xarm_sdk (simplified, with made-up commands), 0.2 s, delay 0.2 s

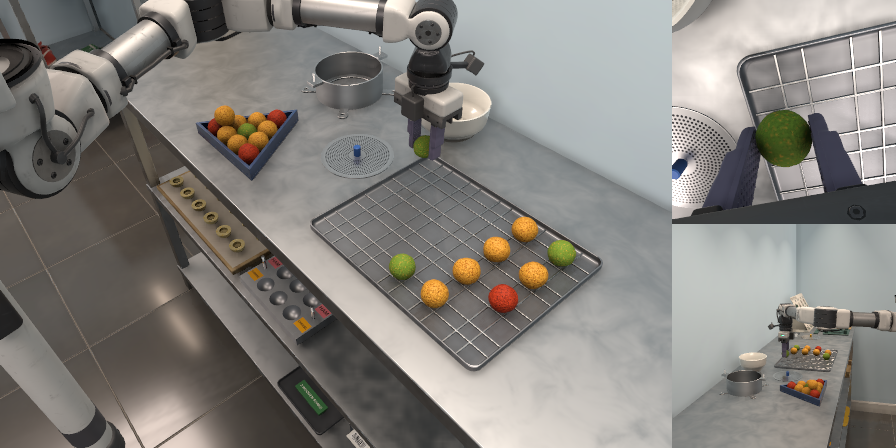R 779 -209 913, 1 1 -100, -15 -99 -1, 38. Base. Camera 116 -661 1495, 50 52 -69, 68 -73 -6
arm.set_servo_cartesian([778.8, -208.6, 912.6, -179.5, -0.4, -8.6])
arm.set_gripper_position(292)
base.move(0.0, 0.0, 0.0)

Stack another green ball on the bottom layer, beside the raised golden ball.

arm.set_servo_cartesian([750.3, -121.9, 940.5, -179.6, -0.1, -8.6])
arm.set_gripper_position(266)
